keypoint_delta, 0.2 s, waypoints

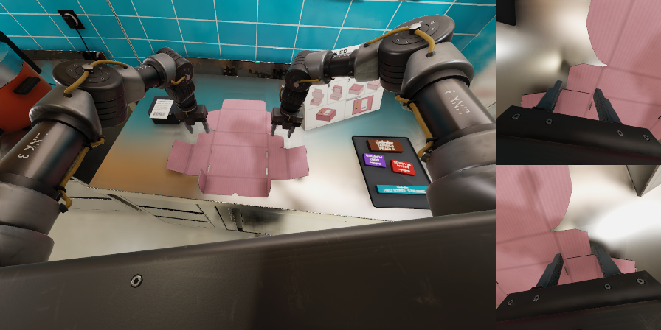R 139 593 497, -7 100 1, 100 7 -5, 60. L -207 594 516, 7 100 0, 100 -7 -5, 60. Base. Camera 653, 0 86 50, 100 0 0

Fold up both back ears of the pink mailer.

R502530500492499500500501500 L499530500502499500502501500
